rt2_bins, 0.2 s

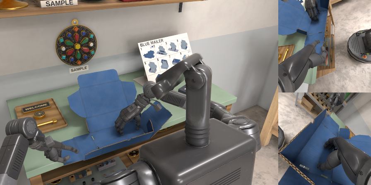R 507 -48 817, 6 -1 -100, 7 100 0, 68, tips 15 5 125, 21 87 125, 4 89 125, -13 89 121, -27 90 109. L 408 315 851, -23 10 -97, -45 87 19, 0, tips 39 -83 86, 27 -143 97, 5 -40 64, -10 -38 58, -21 -38 54. Base. Camera -299 414 1569, 73 -46 -51, -52 -86 4

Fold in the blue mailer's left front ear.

0 128 128 127 128 128 128 73 128 128 128 128 128 128 128 128 128 128 128 128 128 128 128 93 116 116 124 141 145 255 128 128 128 128 128 128 128 128 128 128 128 128 128 128 128 128 128 128
